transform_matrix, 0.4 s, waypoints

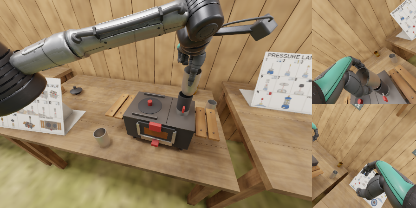R 360 -497 478, 46 0 -89, 89 1 46, 46, tips 16 16 124, 24 77 126, 6 77 125, -10 40 66, -21 40 59. L 549 -143 365, 20 -8 -98, -93 30 -21, 47, tips 15 -10 125, 22 -72 126, 7 -72 125, -10 -43 56, -22 -42 51. Base. Head -3 26. Camera 203 -5 535, 76 -4 -65, -5 -100 1
right matrix: -0.007 0.889 0.458 0.360 1.000 0.006 0.003 -0.497 0.000 0.458 -0.889 0.478; gripper: 0.046; thumb: 0.016 0.016 0.124; index: 0.024 0.077 0.126; middle: 0.006 0.077 0.125; ring: -0.010 0.040 0.066; little: -0.021 0.040 0.059
left matrix: -0.315 -0.928 0.198 0.549 -0.949 0.305 -0.081 -0.143 0.014 -0.213 -0.977 0.365; gripper: 0.047; thumb: 0.015 -0.010 0.125; index: 0.022 -0.072 0.126; middle: 0.007 -0.072 0.125; ring: -0.010 -0.043 0.056; little: -0.022 -0.042 0.051
base: 0.000 0.000 0.000
head: -0.049 0.450

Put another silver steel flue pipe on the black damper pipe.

right thumb: 0.015 0.016 0.124; index: 0.024 0.078 0.126; little: -0.021 0.039 0.059
left matrix: -0.323 -0.925 0.198 0.553 -0.946 0.315 -0.074 -0.141 0.006 -0.211 -0.977 0.359; gripper: 0.032; thumb: 0.019 -0.053 0.113; index: 0.021 -0.050 0.120; middle: 0.006 -0.053 0.119; ring: -0.010 -0.043 0.055; little: -0.021 -0.041 0.051
